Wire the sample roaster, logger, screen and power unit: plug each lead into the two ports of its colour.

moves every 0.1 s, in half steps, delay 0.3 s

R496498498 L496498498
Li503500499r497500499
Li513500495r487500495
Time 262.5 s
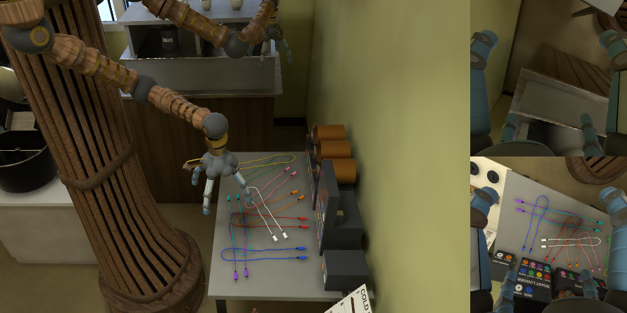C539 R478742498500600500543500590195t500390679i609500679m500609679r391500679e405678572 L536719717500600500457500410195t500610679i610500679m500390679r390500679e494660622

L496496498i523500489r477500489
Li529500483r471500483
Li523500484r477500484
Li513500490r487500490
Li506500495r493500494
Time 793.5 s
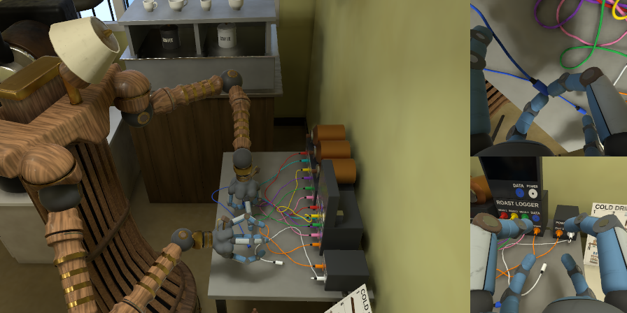C539 R513781473598518513497570428076t500452679i548500679m500548679r452500679e386768377 L499813540501600497597500525005t500511661i617500677m500486662r385500677e486711641

R497500501500498500500 L518478499495432496500e497510501
R492506508501494498500 L518480499497434497500e501506498
R486514518502488496500 L518480499497434497500e503508493
R476528535502478496500 L516482498498432495500e505510493
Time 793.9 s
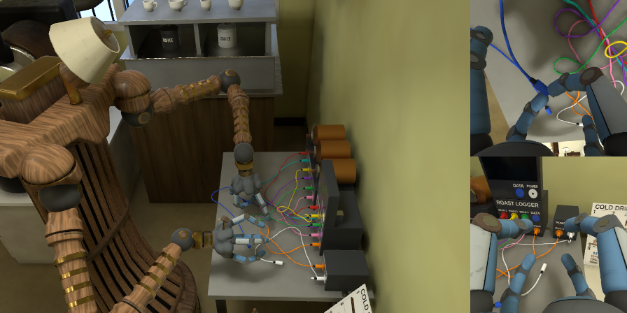C539 R513781473598518513497570428076t500452679i548500679m500548679r452500679e386768377 L504807541505600494571500570005t500511661i617500677m500486662r385500677e484712644

R468540549502468494500 L516482498499432493500e508510486
R461548560502460494500 L519480497499434493500e511504485
R457552564503456493500 L520480498501434494500
R456554566505456493500 L520480500501432494500
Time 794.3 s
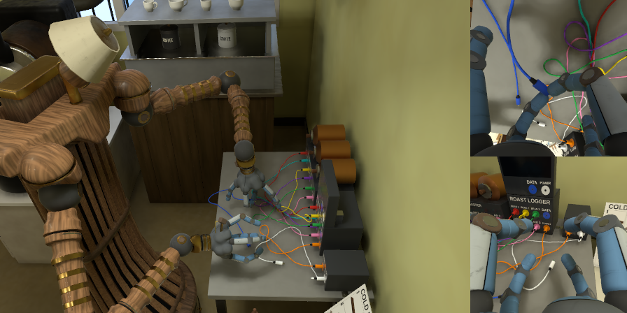C539 R509785479596515525508570429076t500452679i548500679m500548679r452500679e383769376 L508804541511599497527500596005t500511661i617500677m500486662r385500677e483714644

R458552567504456495500 L520478498501432494500
R459552565502456494500 L522478499502432494500e520502465
R464546558502462494500e463564550 L527476499502434494500e522494464
R474534541502472496500e479550539 L532478496504438495500e521494461
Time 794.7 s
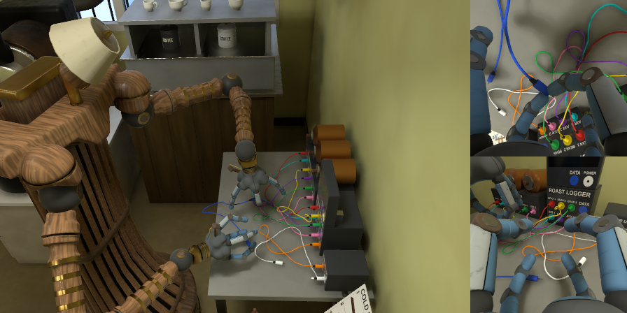C539 R500796494584509554532571437076t500452679i548500679m500548679r452500679e374775378 L513799541516599504476500597005t500511661i617500677m500486662r385500677e486715641

R484518526503482497500e497528523 L536482498503444497500e520500463
R492510514500488500500e502510512 L529496497501466498500
R496502505500496500500e503504503 L518514499501490498500
L506512501
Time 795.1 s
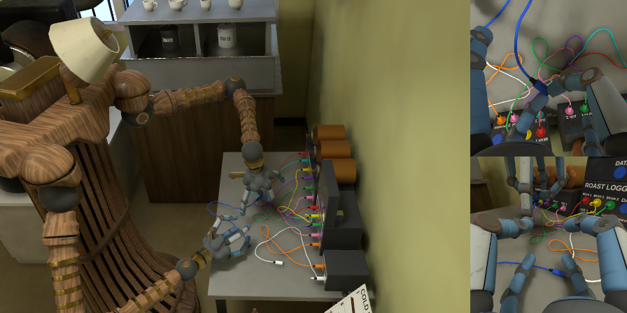C539 R493805505569505572548570448076t500452679i548500679m500548679r452500679e366787386 L520795540515598513433500574005t500511661i617500677m500486662r385500677e490715634

L499504502
hold
hold
hold
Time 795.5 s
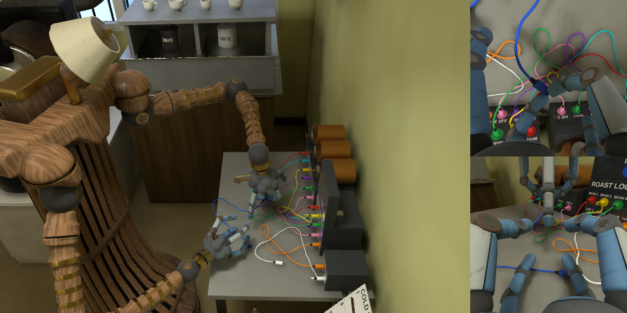C539 R493806507567505574550571450076t500452679i548500679m500548679r452500679e366788388 L524796540514598515426500568005t500511661i617500677m500486662r385500677e491716631

hold
Ri499500500m500499500r501500500
R504498506t500504500i495500500m500495500r505500500
R512496514501500498500
R521492527503500497500t500504500i495500500m500495500r505500500
R531490535507500494500t500504500i495500500m500495500r505500500
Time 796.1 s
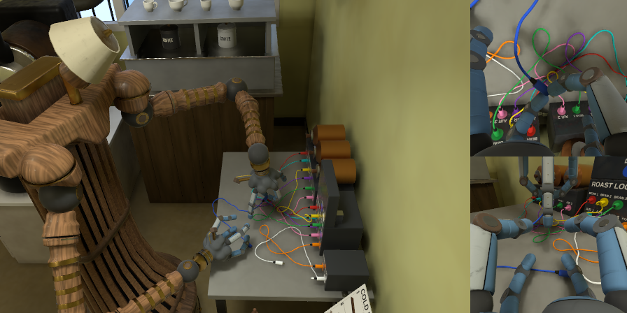C539 R493806507567505574550571450075t500452679i547500679m500547679r453500679e366788388 L524796540514598515427500568005t500511661i617500677m500486662r385500677e491716631

R536488542508498492500t500504500i495500500m500495500r505500500
R541486542508500492500t500504500i495500500m500495500r505500500
R540486543508500492500t500504500i495500500m500495500r505500500
R538486543508500492500t500504500i495500500m500495500r505500500
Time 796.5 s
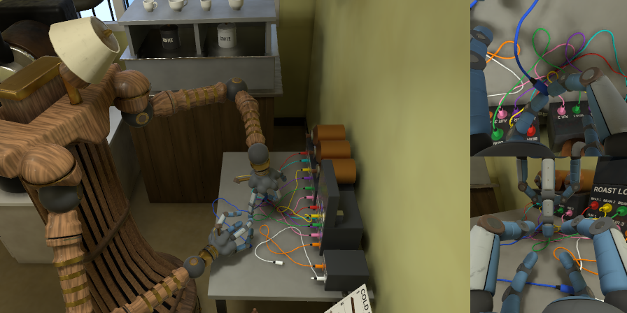C539 R499804513567501575552571453063t500458679i541500679m500541679r459500679e370792393 L524796540514598515427500568005t500511661i617500677m500486662r385500677e491716631

R538486543t500504500i495500500m500495500r505500500
R538486543503502497500t500504500i495500500m500495500r505500500
R536486542t500504500i495500500m500495500r506500500
R532486538t500504501i495500500m500494500r506500500
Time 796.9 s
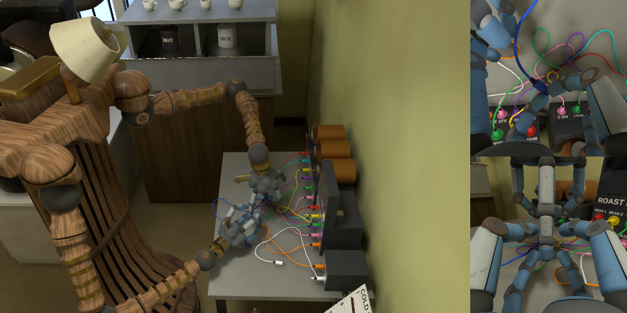C539 R508801523566493575557570457053t500463679i535500679m500535679r465500679e376801407 L524796541514598515427500568005t500511661i617500677m500486662r385500677e491716631

R525486528t500504501i494500500m500494500r506500500
R519490521t500505500i494500500m500494500r506500500
R513492516t500506500i494500500m500494500r506500500
R509494510t500506500i494500500m500494500r506500500
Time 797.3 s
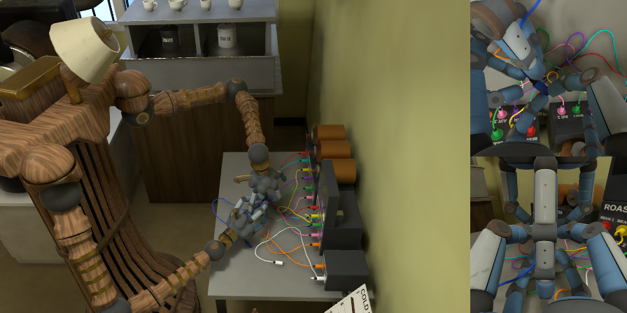C539 R516798532566492575557570457042t500468679i530500679m500529679r471500679e386803414 L524797541514598515427500568005t500511661i617500677m500486662r385500677e491716631

R504496506t500506500i494500500m500494500r506500500
R501496503t500506499i494500499m500494499r506500499
Rt500506499i494500499m500494499r506500499
R499498502t500505500i494500500m500494500r506500500
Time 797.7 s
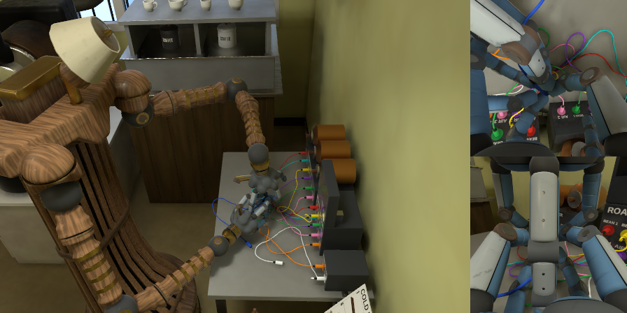C539 R519797535566492574557570457028t500475679i523500679m500523679r478500679e391802416 L524796541514598515427500568005t500511661i617500677m500486662r385500677e491716631

Rt500502500i495500500m500495500r505500500
Rt500499500i497500500m500495500r505500500
Ri500500499m500494499r506500499
Rm500494500r506500500
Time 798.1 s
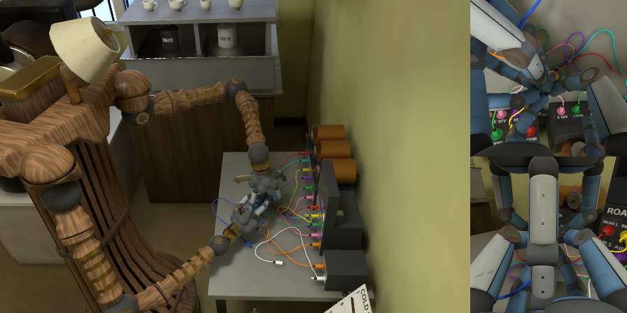C539 R520797535566492574557570457016t500480679i517500679m500516679r484500679e392802417 L524797541514598515426500568005t500511661i617500677m500486662r385500677e491716631

Rm500494500r501500499
Rm500493501
Rm500491500
Rt500504498i494500497m500492494r509501496
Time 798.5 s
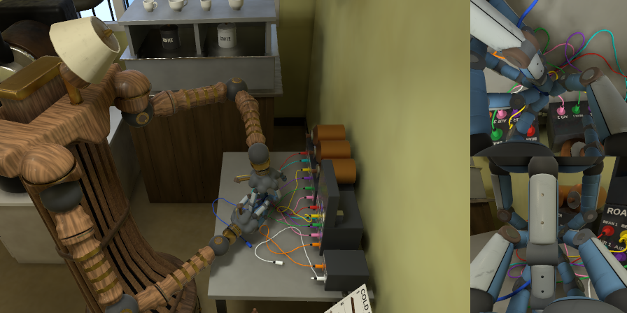C539 R520797535566492574557570457012t500479679i518500679m500511680r488499681e392802417 L524797541514598515426500568005t500511661i617500677m500486662r385500677e491716631

Rt500510495i486500492m499483487r517501491
Rt500515492i479500488m499476481r524501486
Rt500515492i479500487m499475482r524501485 Lt500487489m500522483
Rm498476483 Lt500499499m500503499
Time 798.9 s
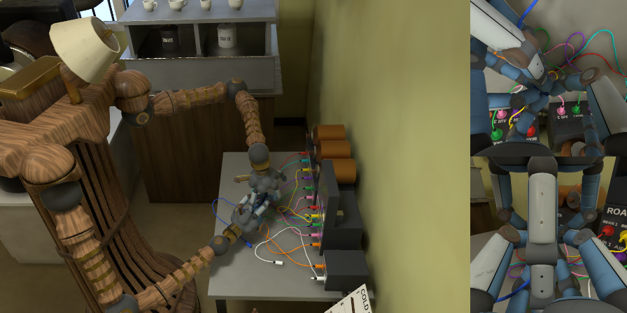C539 R520797535566492574557570457009t500479679i517500678m501509682r488499679e392802417 L524797541514598515427500568005t500511661i617500677m500487662r385500677e491716631

L495498496t500501500m500499500
Lt500501500
Lt500501499m500498500
L496498498t500502499m500498500
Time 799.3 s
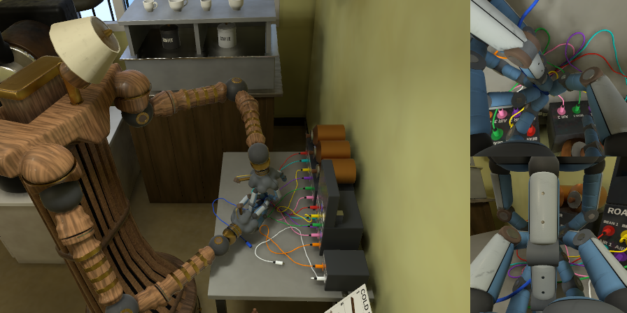C539 R520797536566492574557570457008t500481678i515501678m502508680r490499678e392802417 L524796541514598515427500568007t500513662i617500677m500486662r385500677e491716631

Lt500507499i513500493m500493500r487500494
Lt500509500i519500489m500493500r479500489
Lt500509501i523500486m500496501r483500490
Li516500489r484500489
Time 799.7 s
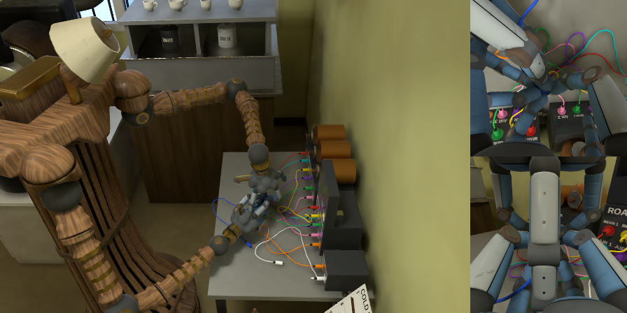C539 R519797536566492574557570457008t500481678i516500678m502509680r490500678e392802417 L524796540514598515427500568011t500515662i617500677m500484662r385500677e491716631

Lt500500501i517500488r488500490
Lt500498500i517500487
L499496502t500497500i519500485r494500495
L508494512i520500483r497500498
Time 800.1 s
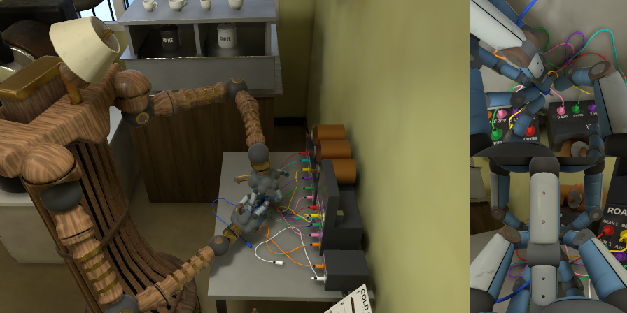C539 R519797535566492574556570457008t500481678i516500678m502509680r490500678e392801416 L524797541515598516426500568026t500524662i630500670m500479663r362500664e491716631

L523484527i520500482
L541466546i518500483
R502496496503502499500e495510515 L550446556i513500487e482466536
R505494485499506502500e503494493 L544422549i502500498e485452529
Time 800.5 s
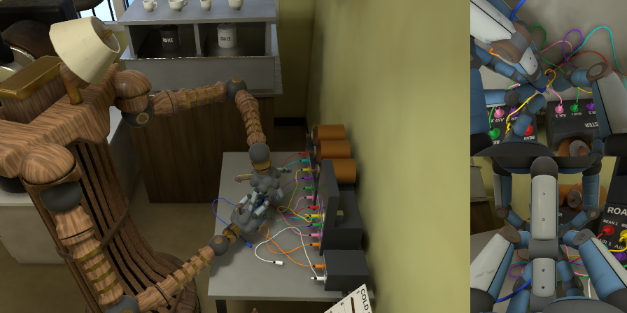C539 R519797535566493574556570457008t500481678i516500678m502509680r490500678e393801415 L526796543515598516427500568023t500521662i640500663m500479663r354500658e491715632

R512492468498516506500e516474468 L529408534500508500500i494500506r499500500e487450520
R523486447496528509500e529454447 L513406516499526502500i492500508e488454519
R531486433494536513500e543440440 L496418509498544504500e483462523
R535484424494540513500e551434443 L482438507498558506500e478476530
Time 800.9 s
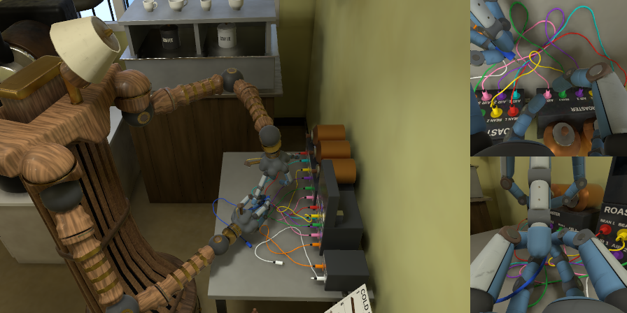C539 R521797534569493572554571455008t500481678i516500678m502509680r490500678e393801415 L536783554514598515427500569023t500521662i653500650m500479663r354500658e487708639

R539482421494544515500e551438459 L470460513498566506500e473490536
R541482420493544517500e547450477 L462480516498568506500e472504540
R541486424493544517500e545466496 L459492515499568508500e473512536
R549494427494546515500 L459502515499568508500e477518529
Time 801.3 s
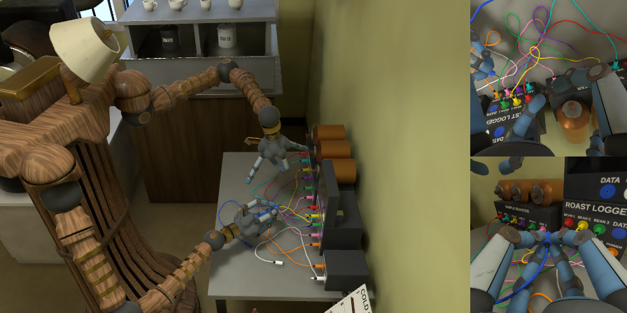C539 R529795518586503551533573440008t500481678i516500678m502509680r490500678e400789403 L534767556515599508456500590023t500521662i647500657m500479663r355500658e482700645

R557506438494546515500 L462504512499566506500e477514527
R560522456494542515500 L467504512502558505500
R552528477495534511500 L473504508502544505500
R535524489497524507500 L482502505500530504500
